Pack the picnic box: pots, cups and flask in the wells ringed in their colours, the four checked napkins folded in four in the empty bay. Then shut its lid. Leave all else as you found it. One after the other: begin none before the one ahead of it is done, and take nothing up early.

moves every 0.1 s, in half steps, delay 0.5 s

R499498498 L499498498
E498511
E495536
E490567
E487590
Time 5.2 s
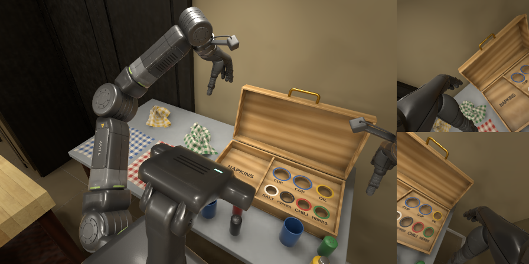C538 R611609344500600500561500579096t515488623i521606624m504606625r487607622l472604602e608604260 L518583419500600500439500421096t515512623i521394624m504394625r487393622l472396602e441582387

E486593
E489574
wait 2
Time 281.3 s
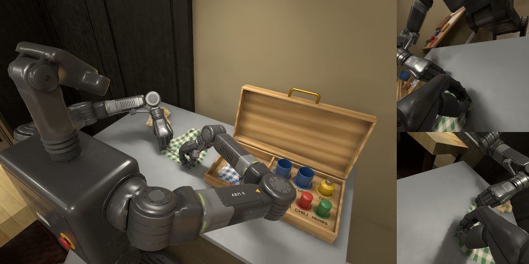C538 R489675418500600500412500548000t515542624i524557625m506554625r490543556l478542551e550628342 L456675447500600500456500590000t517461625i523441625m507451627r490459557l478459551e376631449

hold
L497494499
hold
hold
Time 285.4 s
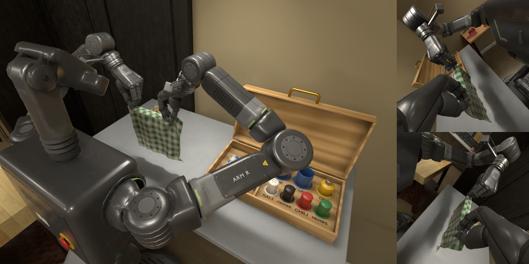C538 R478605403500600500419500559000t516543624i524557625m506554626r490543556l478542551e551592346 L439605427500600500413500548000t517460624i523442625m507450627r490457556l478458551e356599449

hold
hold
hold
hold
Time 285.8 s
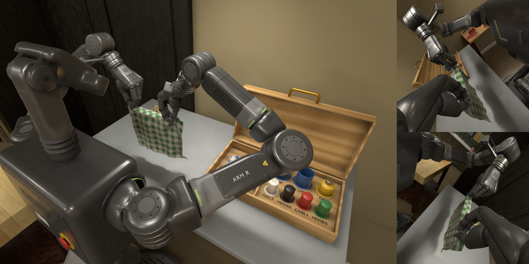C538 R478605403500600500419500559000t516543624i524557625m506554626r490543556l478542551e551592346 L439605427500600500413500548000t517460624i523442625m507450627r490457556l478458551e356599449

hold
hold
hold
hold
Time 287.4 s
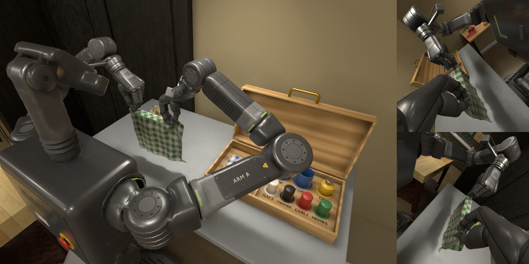C538 R478610404500600500419500559000t516543623i524557625m506554625r490543556l478542551e552594346 L440610428500600500413500548000t517460624i523442625m507450627r490457556l478458551e355601448

R525534537 L523534538
R525534537e495514509 L526534539
R525534537e495514509 L525534537
R525534537e495516509 L523534538
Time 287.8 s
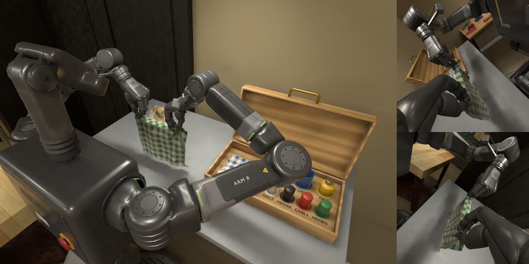C538 R481620409500600500419500559000t516543623i524557625m506554626r490543556l478542551e553600345 L443620433500600500413500549000t517459624i523442625m507450627r490457556l478458551e354605448

R524536535 L522534536
R524536535 L522536536
R524536535 L524536535
R524538535 L524536535
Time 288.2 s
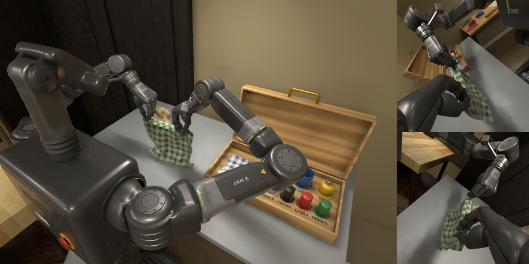C538 R486628417500600500419500559000t516543623i524557625m506554626r490543556l478542551e552605347 L448628441500600500413500548000t517459624i523442625m507450627r490457556l478458551e357609449

R526536534 L522536536
R524536535 L522536536
R524536535 L522536536
R523536533 L521536534
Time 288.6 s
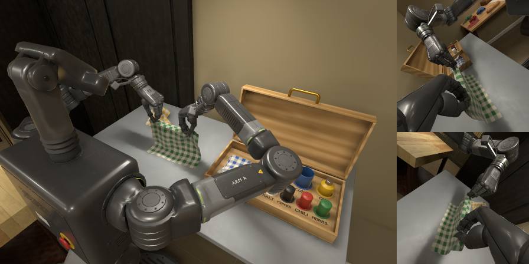C538 R491636424500600500419500559000t516543623i524557625m506554626r490543556l478542551e551609349 L452636448500600499413500549000t517459624i523442625m507450627r490457556l478458551e361612450

R521532530 L520532532
R519524524 L517524525
R512516516 L511516517
R505506506
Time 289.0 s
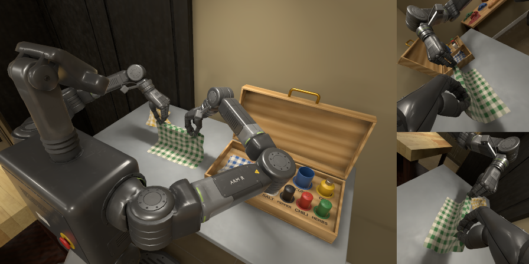C538 R496644432500600500419500559000t516543623i524557625m506554626r490543556l478542551e549613352 L457644456500600500413500549000t517459624i523442625m507450627r490457556l478458551e366616451

hold
L499498498
R502498499 Le501492502
R502498499
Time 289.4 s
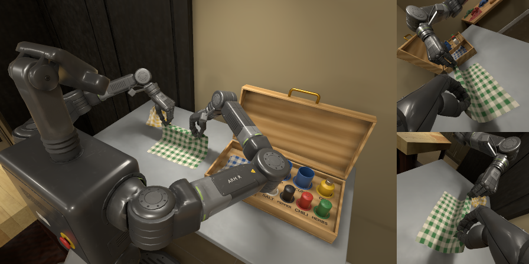C538 R500651438500600500419500559000t516543623i524557625m506554626r490543556l478542551e547616355 L461651462500600500413500549000t517459624i523442625m507450627r490457556l478458551e371619451

hold
hold
hold
R497500490500498500500 L494498492500498500500
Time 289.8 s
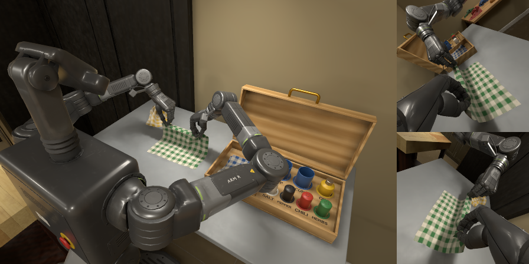C538 R500651439500600500419500559000t516543623i524557625m506554626r490543556l478542551e547617355 L462651463500600500413500549000t517459624i523442625m507450627r490457556l478458551e372619451

R492504484 L489502483
R486510476500496500500e507502488 L482508473500496500500
R482514469500494500500 L478512464500494500500
R479518466500494500500 L476516460500494500500
R478520464500494500500 L476518460501494502500
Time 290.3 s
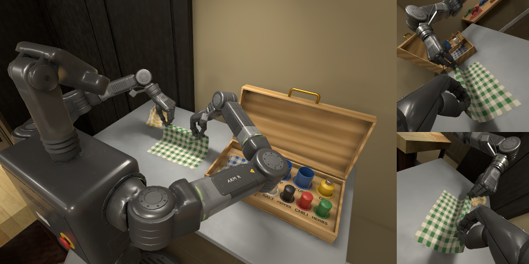C538 R500651439500600500419500559000t516543623i524557625m506554626r490543556l478542551e546617355 L462651463500600500412500548000t517459624i523442625m507450627r490457556l478458551e371618451

R481524465500494500500 L476520460501494502500
R482526469500494500500 L477520462500494500500
R484530472500496500500 L478526464
R483532475500496500500 L480530468500496500500
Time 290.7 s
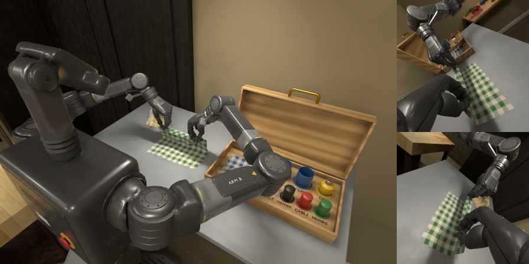C538 R497654434500600500417500556000t516543623i524557625m506554626r490543556l478542551e548617353 L458654457500600500411500546000t517459624i523442625m507450627r490457556l478458551e366620450

R486536476 L482534471500496500500
R490536480500498500500 L483536475500496500500
R492536484 L487538478
R494536487 L489538483
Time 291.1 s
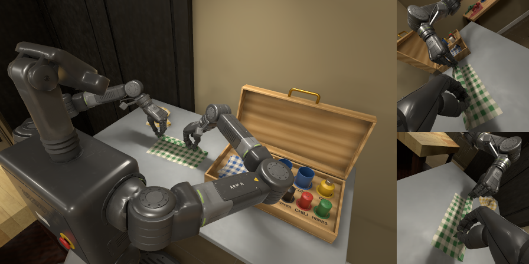C538 R493659428500600500415500552000t516543623i524557625m506554626r490543556l478542551e549621349 L453658450500600500409500542000t517459624i523442625m507450627r490457556l478458551e359621448

R496528493 L493532490
R499518494e499502498 L496524493
R500514496 L498518496
R501512497 L498514496
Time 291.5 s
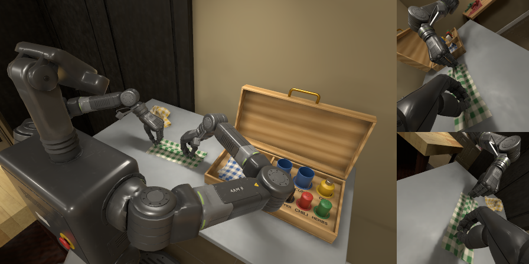C538 R490667424500600500414500551000t516543623i524557625m506554626r490543556l478542551e550625346 L450666444500600500408500539000t517459624i523442625m507450627r490457556l478458551e353624445

R501512497 L498514496
R501510497 L499512498
hold
hold
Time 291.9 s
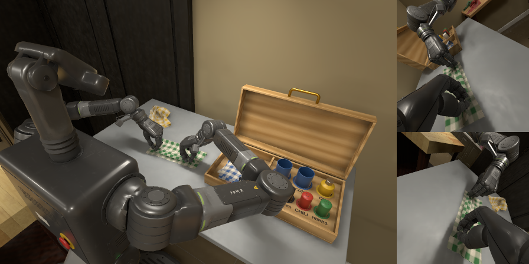C538 R489673422500600500414500550000t516543623i524557625m506554626r490543556l478542551e549628345 L449672442500600500408500539000t517459624i523442625m507450627r490457556l478458551e351626444

hold
R499500498499498498500 L498502496500498500500
R499502498 L497504495
R499504498500496500500 L496504493500498500500
